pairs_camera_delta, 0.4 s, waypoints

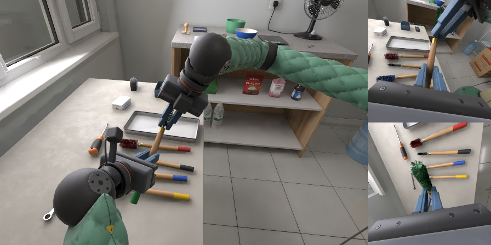R -48 2 537, -50 68 53, 87 42 27, 11. L -85 86 515, 33 -15 93, 92 26 -29, 16. Camera 577, 4 -81 -59

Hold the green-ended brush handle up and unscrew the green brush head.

R: position x=+6 y=+3 z=+5 rotation rx=+14.3 ry=-37.9 rz=+10.9 grip=-11 | L: position x=+0 y=+0 z=+1 rotation rx=+0.2 ry=-0.8 rz=-0.7 grip=-16
